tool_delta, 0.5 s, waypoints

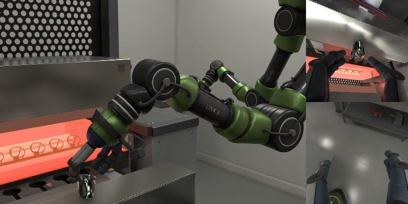R 208 350 1773, -49 82 30, 43 -8 90, 126, tips 0 -75 146, 12 74 147, -12 74 147. L -134 265 637, -44 85 30, -56 0 -83, 52, tips 0 35 146, 12 -34 146, -12 -35 147. Camera 356, 0 19 98, 100 0 0

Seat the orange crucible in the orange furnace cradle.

R500501501 L509500514500491500501t500501500i500500500m500500500
